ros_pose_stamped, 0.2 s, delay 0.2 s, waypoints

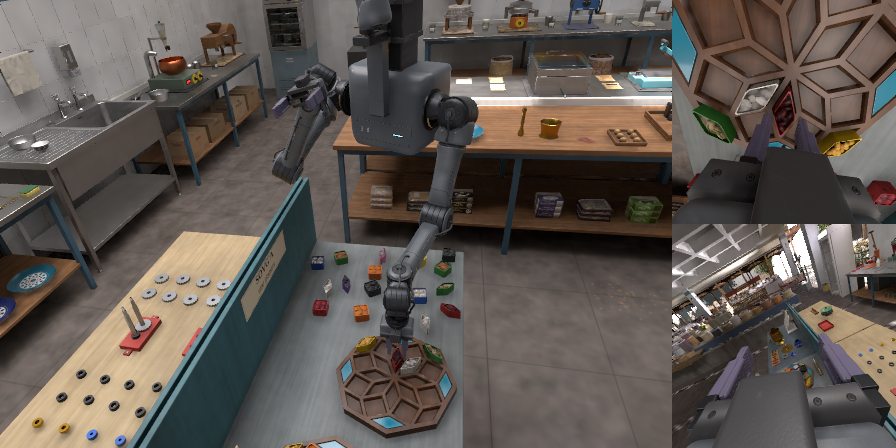R 502 -1 776, 95 30 -8, 27 -93 -26, 94. L 516 315 69, 0 0 -100, 41 -91 0, 35. Base. Camera 1296 796 1143, -63 -55 -55, -61 79 -8
right_pose: {position: {x: 0.5018, y: -0.0006, z: 0.7756}, orientation: {x: -0.734, y: -0.015, z: -0.651, w: 0.192}}
right_gripper: {position: 0.0940}
left_pose: {position: {x: 0.5162, y: 0.3147, z: 0.0686}, orientation: {x: 0.977, y: 0.211, z: 0.001, w: 0.001}}
left_gripper: {position: 0.0354}
base: {forward: 0.0000, left: 0.0000, turn_left: 0.000}

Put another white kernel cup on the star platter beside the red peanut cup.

right_pose: {position: {x: 0.5016, y: -0.0008, z: 0.7758}, orientation: {x: -0.736, y: -0.013, z: -0.649, w: 0.192}}
left_pose: {position: {x: 0.4683, y: 0.2858, z: 0.0751}, orientation: {x: 0.978, y: 0.209, z: 0.001, w: 0.001}}
left_gripper: {position: 0.0454}
base: {forward: 0.0002, left: -0.0001, turn_left: 0.000}
